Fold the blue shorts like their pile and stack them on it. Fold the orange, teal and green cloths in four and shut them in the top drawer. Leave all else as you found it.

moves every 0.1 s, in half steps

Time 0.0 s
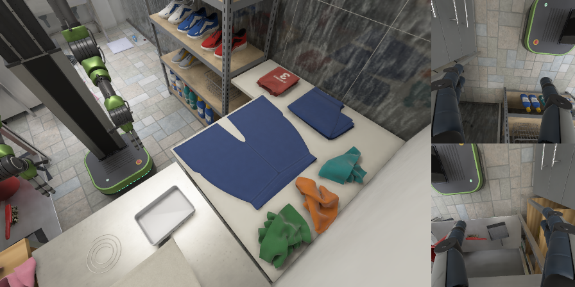C555 R297710350500600500561500421126t500425646i512574647m488574647e260623401 L383709411500600500439500579126t500575645i512426647m488426647e349621463

R499498502 L499498502
E509500
E533499
E566498
E600497
E625497
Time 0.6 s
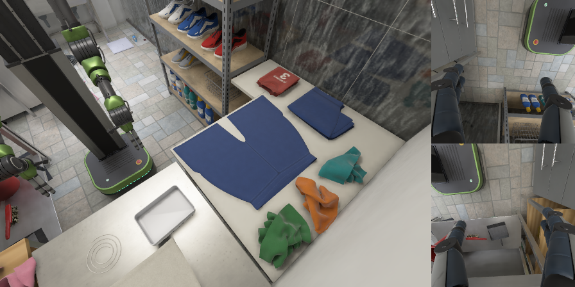C555 R297710350500600500561500421126t500425646i512574647m488574647e260623401 L383709411500600500439500579126t500575645i512426647m488426647e349621463

E637497
E633497
E615497
E584498
hold
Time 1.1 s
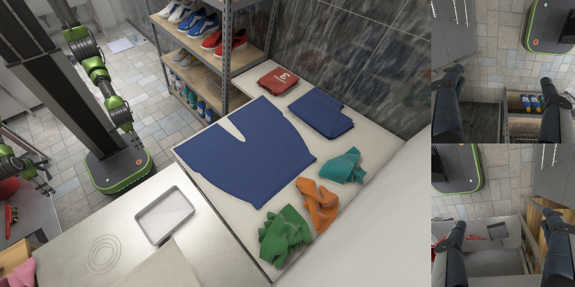C555 R297710350500600500561500421126t500425646i512574647m488574647e260623401 L383709411500600500439500579126t500575645i512426647m488426647e349621463

hold
hold
hold
hold
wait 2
R500498500500508500500t500506500i500494500m500494500 L500498504500508500500t500493500i500507500m500507500
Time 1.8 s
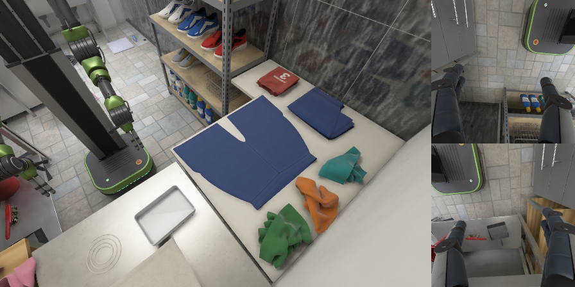C555 R297710350500600500561500421126t500425646i512574647m488574647e260623401 L383709411500600500439500579126t500575645i512426647m488426647e349621463

R500498500500516500500t500512500i500488500m500488500 L504496506500516500500t500488500i500512500m500512500
R502496496500528500500i500489500m500489500 L506494510500528500500t500488500i500512500m500512500
R504494496500536500500t500511499i500490499m500490499 L508492510500536500500t500489500i500511500m500511500
R506490494498544500500t500511499i500489499m500489499 L510490512500544500500t500489500i500511500m500511500
R506486492500546500500t500511500i500489500m500489500 L510486510500546500500t500489500i500511500m500511500
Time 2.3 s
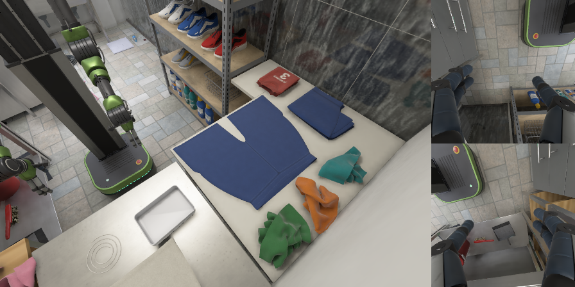C555 R298709349500600500546500411099t500441645i512558647m488558647e259623400 L384708412500600500454500589099t500559646i512443647m488443647e348621464

R506482492500548498500t500512500i500488500m500488500 L508484510500548500500t500489500i500511500m500511500
R506478492500548498500t500513500i500487500m500487500 L508482510500548498500t500489500i500511500m500511500
R506476492500548500500t500512500i500488500m500488500 L506478510500548498500t500489500i500511500m500511500
R506476490500548500500t500512500i500488500m500488500 L506476508500548498500t500489500i500511500m500511500
R508474490500548500500t500504500i500498500m500498500 L504476508500546500500t500489500i500512500m500512500
